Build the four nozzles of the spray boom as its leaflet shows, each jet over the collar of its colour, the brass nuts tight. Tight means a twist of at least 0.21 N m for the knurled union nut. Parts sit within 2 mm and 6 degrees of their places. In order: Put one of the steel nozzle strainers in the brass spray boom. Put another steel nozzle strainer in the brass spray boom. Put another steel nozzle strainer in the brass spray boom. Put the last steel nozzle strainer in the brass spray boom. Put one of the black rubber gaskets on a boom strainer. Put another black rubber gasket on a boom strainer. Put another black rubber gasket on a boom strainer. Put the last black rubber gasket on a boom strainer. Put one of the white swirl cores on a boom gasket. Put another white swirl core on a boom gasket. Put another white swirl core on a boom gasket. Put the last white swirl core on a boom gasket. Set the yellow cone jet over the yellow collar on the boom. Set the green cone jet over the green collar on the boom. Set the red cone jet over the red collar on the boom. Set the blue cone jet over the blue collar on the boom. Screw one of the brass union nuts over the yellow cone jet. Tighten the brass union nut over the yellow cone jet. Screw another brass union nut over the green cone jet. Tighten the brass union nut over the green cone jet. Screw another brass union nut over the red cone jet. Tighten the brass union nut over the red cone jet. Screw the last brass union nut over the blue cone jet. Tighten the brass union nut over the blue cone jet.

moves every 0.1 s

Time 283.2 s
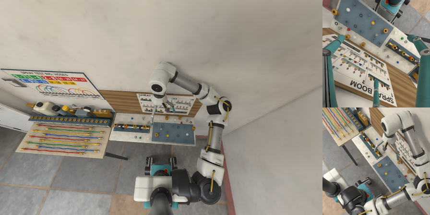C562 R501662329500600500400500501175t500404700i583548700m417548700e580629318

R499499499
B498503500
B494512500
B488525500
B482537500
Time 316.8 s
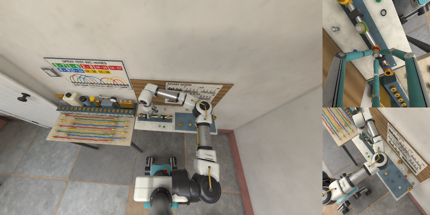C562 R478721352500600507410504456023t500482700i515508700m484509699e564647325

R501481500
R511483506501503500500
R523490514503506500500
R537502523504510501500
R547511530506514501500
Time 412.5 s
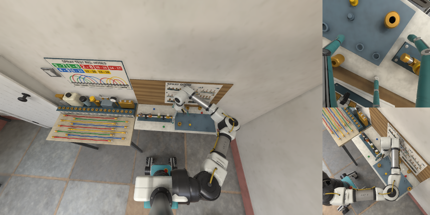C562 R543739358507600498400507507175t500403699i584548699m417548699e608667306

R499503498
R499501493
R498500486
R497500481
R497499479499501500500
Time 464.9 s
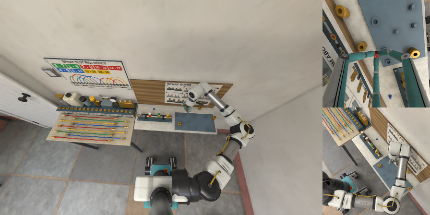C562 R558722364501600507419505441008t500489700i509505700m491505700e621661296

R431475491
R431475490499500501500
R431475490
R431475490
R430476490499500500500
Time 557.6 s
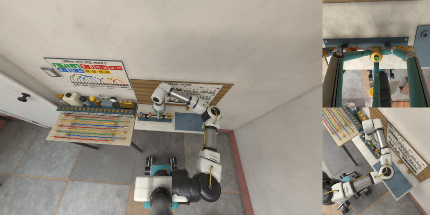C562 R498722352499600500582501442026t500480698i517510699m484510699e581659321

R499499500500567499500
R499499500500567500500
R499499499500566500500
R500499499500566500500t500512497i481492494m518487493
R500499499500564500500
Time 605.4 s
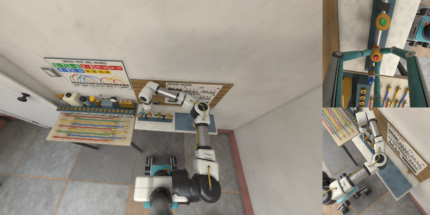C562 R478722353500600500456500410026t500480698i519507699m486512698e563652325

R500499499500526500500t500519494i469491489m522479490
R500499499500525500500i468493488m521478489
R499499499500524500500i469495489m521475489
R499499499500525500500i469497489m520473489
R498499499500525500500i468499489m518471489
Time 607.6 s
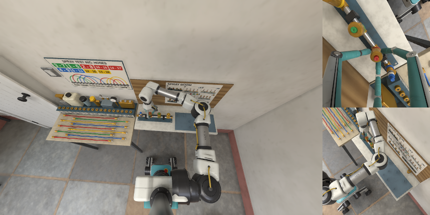C562 R479722353500600500406500465033t500476698i520509699m484516699e563650325

Rt500496501i506506500m491500500
Rt500497501i504504501m493499501
hold
R499496499t500499500m499499500
R499492499
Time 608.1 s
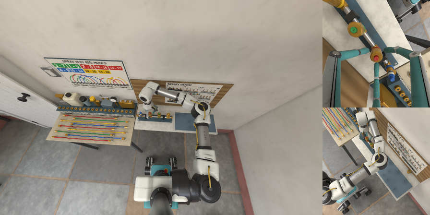C562 R478722353500600500406500465046t500471700i526515700m475515700e563650325

R499485499
R499478499
R506473500500498500500i499500500
R517473502501495500500
R534479505502487499500
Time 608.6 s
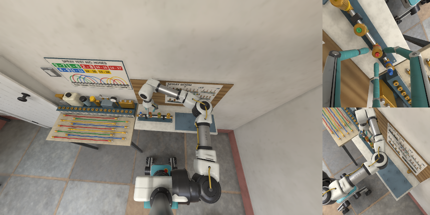C562 R481713354500600501407500463046t500471699i525515700m475515699e565646325

R550487507505477499500
R562493509506469498500
R567497509507464497500
R569499510507463496500
R568499510508462495500
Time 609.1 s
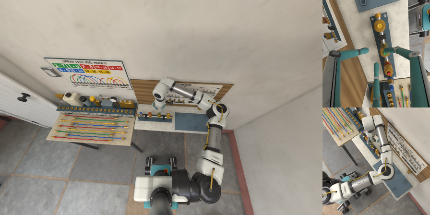C562 R505710358500600509430507429046t500471699i525515700m475515699e587644319

R568499510508462494500
R568499510508462493500
R568501509507463492500
R568505510507463491500
R567509509507463491500
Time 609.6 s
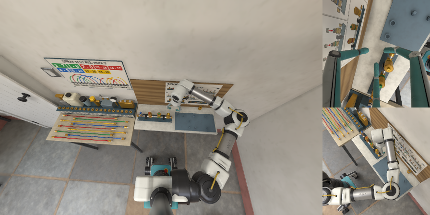C562 R533711364501598521478520405046t500471699i525515700m475515699e610645306

R567514509507463490500e547508459
R566518509507463489500e543507458
R565521509507463488500
R565522509507464487500
R565522509507464487500
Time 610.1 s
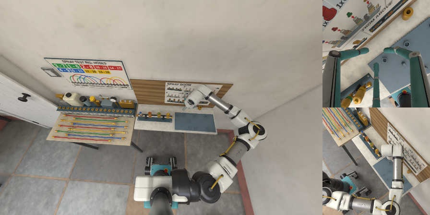C562 R561719369502595531533529410046t500471699i525515700m475515699e628649289

R565522510507464486500
R565522510508464485500
R563522509507467485500
R560522508506472487500
R550521507505479490500
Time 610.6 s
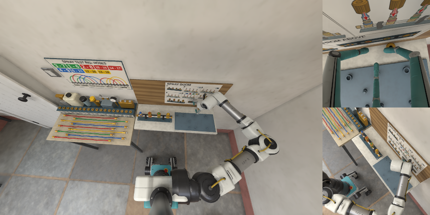C562 R588729374503591541576525440046t500471699i525515700m475515699e638654273

R537521505503488494500
R522516503
R510509501
hold
hold
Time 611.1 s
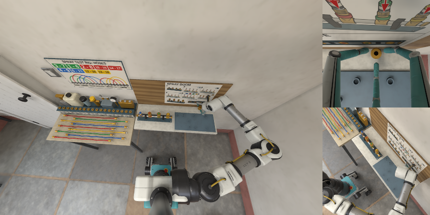C562 R598735376503590544583522449046t500471699i525515700m475515699e640656268

R499499499
hold
R499500499
R498504499
R498510500
R498512500
R498511500
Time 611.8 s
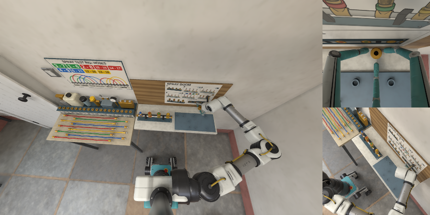C562 R598738376503590544583522449046t500471699i525515700m475515699e640657268

R499508499e499500502
R499505499t500503500i498498500m502499500
Rt500505500i496497500m504498500
Rt500505500i496497500m504497500
Rt500505500i495497500m503497500
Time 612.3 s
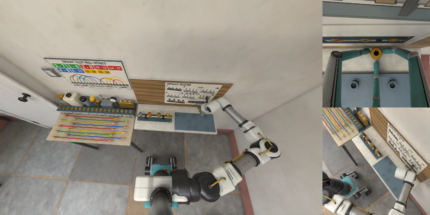C562 R598740376503590544583522449038t500475699i522513700m478513699e639657269

Rt500505500i495497500m503498500
Rt500499500i499500500m504498501
Ri500500499m504498500
Rt500499500m504498500
Rm505497500
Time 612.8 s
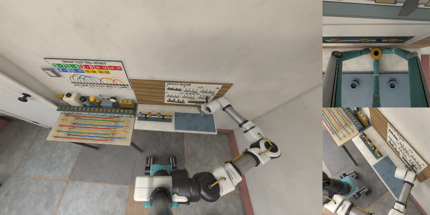C562 R598741376503590544583522449033t500475700i521512700m484509699e639657269

hold
Rt500502499i498499499m502499499
Rt500508498i491495498m508496497
Rt500510497i488493496m511494495
Rt500510497i486492496m513493495
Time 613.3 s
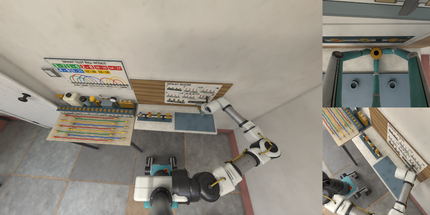C562 R598741376503590544583522449028t500478699i520512699m487507699e639657269

R499498498t500512497i484490495m515492494
R497493495500499500500t500512497i483489494m516491494
R494487490499496500500
R484483484498490499500t500512496i482488493m517491493
R472483478497483499500t500513496
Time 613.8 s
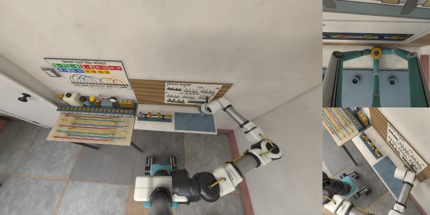C562 R596738374501590543585521452026t500479699i520512699m487507699e640656267

R459486473496476498500t500514496i480487493m518491493
R450489470495471498500t500516495i478485491m521489491
R444492469496468499500t500517495i476484491m522489491
R442493469496468500500
R442494469498468501500e498500505
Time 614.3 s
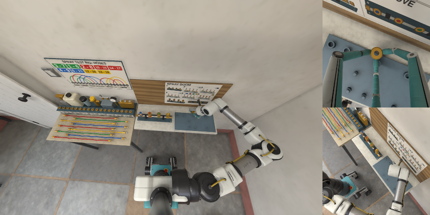C562 R576734362488593535598518488026t500479698i519512699m488507699e640656267

R442494469499468501500e497500507
R445496470500469501500e495500510
R449498472500471501500
R460503478500479502500
R471506485500488502500
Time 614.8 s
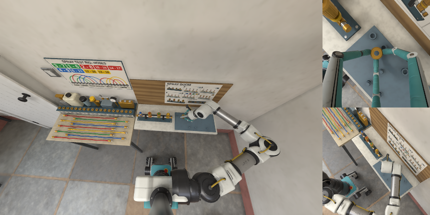C562 R553733349473593527594518529026t500479698i519512699m488507699e638656272

R483506491500495501500
R492503495i477483490m522490491
hold
hold
hold
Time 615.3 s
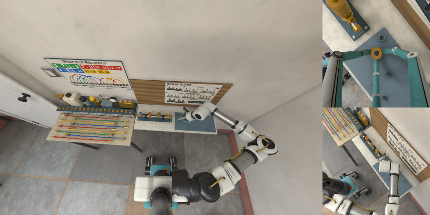C562 R549735347471592525592519534026t500479698i520512699m488507699e638657273

R500503499
R500507499
R500508499
R499506499t500513496i482488493m517493493
Rt500504499i494496498m506498498
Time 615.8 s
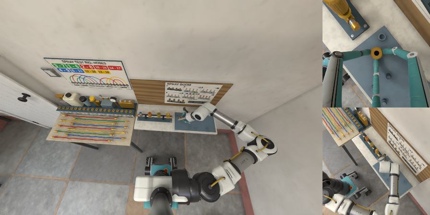C562 R549738347471592525592519534026t500479698i520512699m488507699e638657273

Rt500499500i501500500m499500500
Rt500499500i501500500m499500500
Rt500498500i501500500m499500500
Rt500498500i501501500m498501500
Rt500494500i504503500m494504500
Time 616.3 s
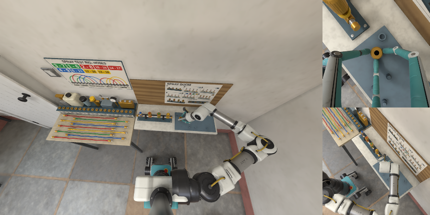C562 R549738347471592525592519533033t500475699i523514699m485509699e638658273

Rt500494500i506503500m489507500
Ri504502500m490506500
Ri500499500
R499499500500500499500t500500501i499499500
R497499501496500495500t500500501
